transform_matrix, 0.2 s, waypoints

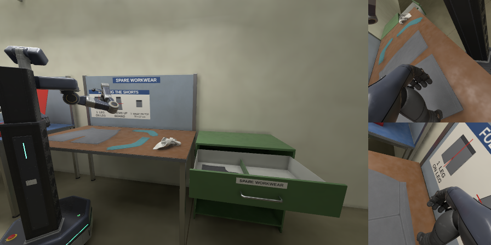R 446 -418 1090, -1 0 -100, 98 19 -1, 58, tips 15 10 124, 21 83 126, 4 84 125, -12 84 122, -27 86 110. L 390 84 919, 0 0 -100, 64 77 0, 59, tips 15 -10 124, 21 -83 126, 4 -84 125, -12 -84 122, -27 -86 110. Base. Camera -1314 -436 1199, 85 -49 -18, -50 -87 1
right matrix: -0.186 0.983 -0.007 0.446 0.983 0.186 0.002 -0.418 0.004 -0.006 -1.000 1.090; gripper: 0.058; thumb: 0.015 0.010 0.124; index: 0.021 0.083 0.126; middle: 0.004 0.084 0.125; ring: -0.012 0.084 0.122; little: -0.027 0.086 0.110
left matrix: -0.765 0.644 0.003 0.390 0.644 0.765 0.000 0.084 -0.002 0.002 -1.000 0.919; gripper: 0.059; thumb: 0.015 -0.010 0.124; index: 0.021 -0.083 0.126; middle: 0.004 -0.084 0.125; ring: -0.012 -0.084 0.122; little: -0.027 -0.086 0.110
base: 0.000 0.000 0.000

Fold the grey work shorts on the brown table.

right matrix: -0.271 0.963 0.000 0.478 0.963 0.271 0.006 -0.395 0.006 0.002 -1.000 1.074; gripper: 0.049; thumb: 0.015 0.019 0.124; index: 0.021 0.079 0.126; middle: 0.004 0.082 0.125; ring: -0.012 0.079 0.122; little: -0.028 0.081 0.109
left matrix: -0.765 0.644 0.003 0.388 0.644 0.765 0.000 0.085 -0.002 0.002 -1.000 0.917; gripper: 0.051; thumb: 0.015 -0.020 0.124; index: 0.021 -0.079 0.126; middle: 0.004 -0.082 0.125; ring: -0.012 -0.079 0.122; little: -0.028 -0.081 0.109
